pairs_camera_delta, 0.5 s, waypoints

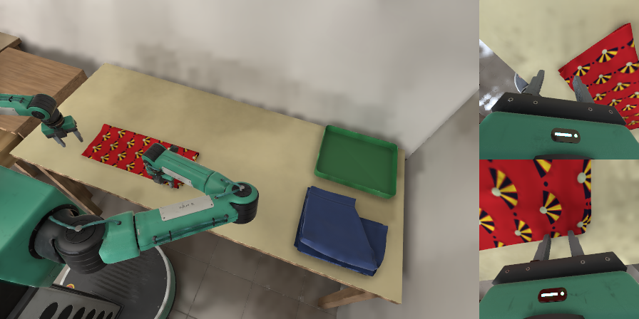R -307 101 1108, -3 55 84, 94 30 -16, 36. L -718 -78 1122, -3 55 84, 91 -34 25, 60. Base. Camera 1006, 4 -55 -84

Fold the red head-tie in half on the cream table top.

R: position x=-12 y=-2 z=+4 rotation rx=-0.5 ry=-0.2 rz=+0.1 grip=-16 | L: position x=+0 y=+0 z=+0 | base forward=+0 left=+0 turn_left=+0.0
